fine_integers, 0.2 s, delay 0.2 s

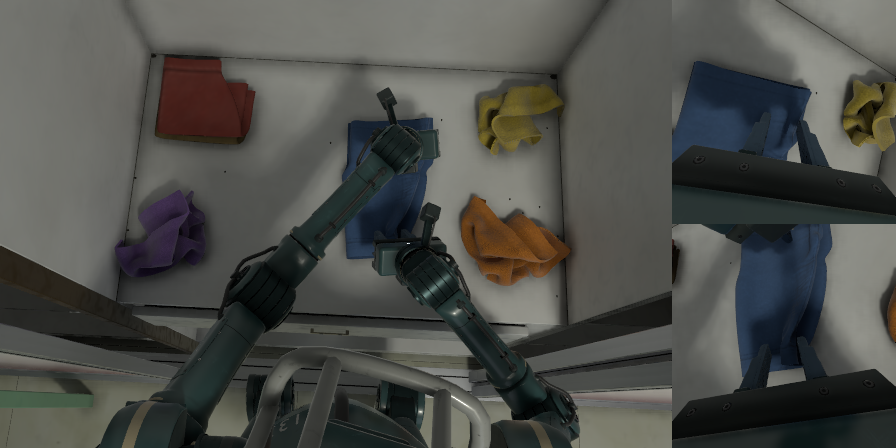R 434 -82 817, 52 22 -83, 15 -98 -17, 38. L 612 -115 816, 42 -22 -88, 4 -96 26, 37. Base. Camera 146 15 1916, 27 0 -96, 5 -100 1
43449,-8238,81655,-28188,-1389,-8204,3752,61246,-11503,81645,28177,1410,6201,3705,0,0,0

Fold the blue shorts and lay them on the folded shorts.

43564,-9154,81654,-28798,-1468,-8372,4962,61369,-12515,81715,27783,1349,6031,5006,23,6,-1
